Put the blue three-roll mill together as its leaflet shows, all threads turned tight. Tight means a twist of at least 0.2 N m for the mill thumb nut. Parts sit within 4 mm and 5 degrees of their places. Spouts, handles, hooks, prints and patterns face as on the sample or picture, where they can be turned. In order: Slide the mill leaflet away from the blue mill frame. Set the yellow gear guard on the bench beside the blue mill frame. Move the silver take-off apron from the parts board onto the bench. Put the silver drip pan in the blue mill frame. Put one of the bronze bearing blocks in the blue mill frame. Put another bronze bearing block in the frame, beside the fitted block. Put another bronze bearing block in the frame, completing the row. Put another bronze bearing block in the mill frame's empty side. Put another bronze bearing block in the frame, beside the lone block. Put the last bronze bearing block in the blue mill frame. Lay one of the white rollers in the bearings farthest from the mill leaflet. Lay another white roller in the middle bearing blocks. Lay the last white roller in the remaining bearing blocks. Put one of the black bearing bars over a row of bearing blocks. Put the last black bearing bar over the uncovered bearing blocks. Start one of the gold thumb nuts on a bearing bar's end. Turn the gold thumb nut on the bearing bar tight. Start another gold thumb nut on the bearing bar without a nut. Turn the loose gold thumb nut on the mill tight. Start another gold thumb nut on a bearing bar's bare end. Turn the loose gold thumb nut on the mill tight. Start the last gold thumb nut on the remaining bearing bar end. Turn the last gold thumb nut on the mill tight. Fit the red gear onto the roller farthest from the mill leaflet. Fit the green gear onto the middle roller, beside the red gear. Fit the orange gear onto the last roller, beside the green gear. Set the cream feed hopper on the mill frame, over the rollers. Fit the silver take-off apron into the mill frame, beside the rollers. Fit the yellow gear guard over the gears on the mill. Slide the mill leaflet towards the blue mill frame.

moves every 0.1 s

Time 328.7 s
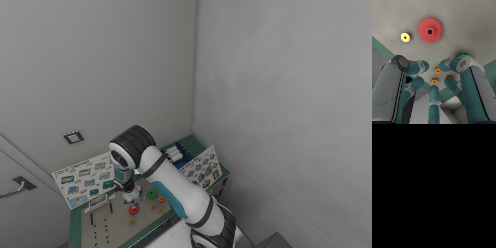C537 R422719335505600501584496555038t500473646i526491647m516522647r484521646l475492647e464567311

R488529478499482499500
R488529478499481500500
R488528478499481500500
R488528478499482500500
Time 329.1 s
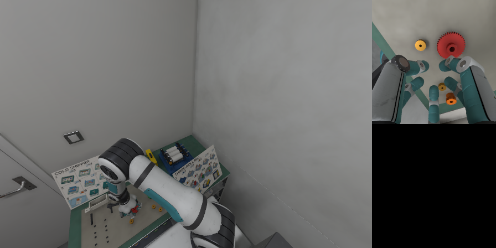C537 R417732325506600501564495576038t500473646i526491647m516522647r484521646l475492647e455578308

R489526480499484500500
R490522483499486500500
R493516487499489500500
R497509492499493501500
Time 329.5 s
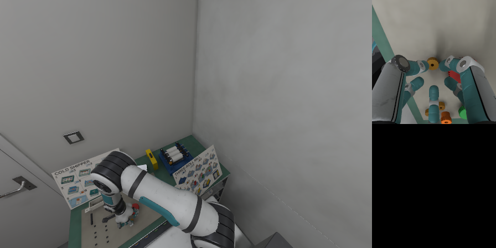C537 R412742318507600501548496588038t500473646i526491647m516522647r484521646l475492647e449587304

R500503497
R501500499
hold
hold
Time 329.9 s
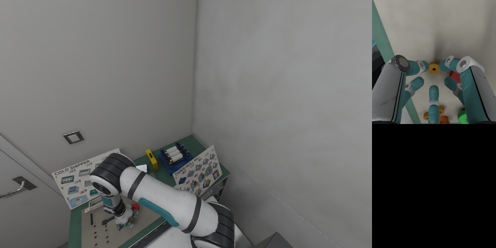C537 R411743316506600501544497590038t500473646i526491647m516522647r484521646l475492647e448588304

R502502500
R502505500501500500500
R503510501
R502513500
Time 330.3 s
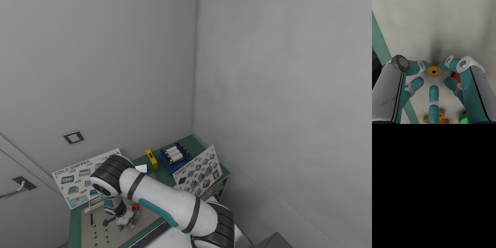C537 R412747317506600501544496590038t500473646i526491647m516522647r484521646l475492647e447590304

R502513500500500499500
R502511500
R502507500
R501503500
